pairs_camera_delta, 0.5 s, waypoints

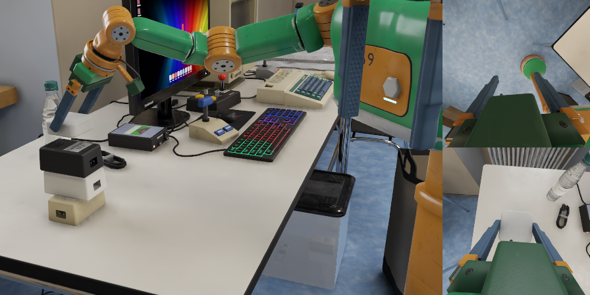R -299 -56 986, -53 69 50, 39 -33 86, 70. L 137 -26 424, 0 93 36, -41 -33 85, 80. Camera 507, 0 -93 -36

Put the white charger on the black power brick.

R: position x=-4 y=+13 z=+0 rotation rx=-0.1 ry=-0.7 rz=+0.1 grip=-10 | L: position x=+0 y=+0 z=+0 rotation rx=+0.0 ry=+0.0 rz=+0.0
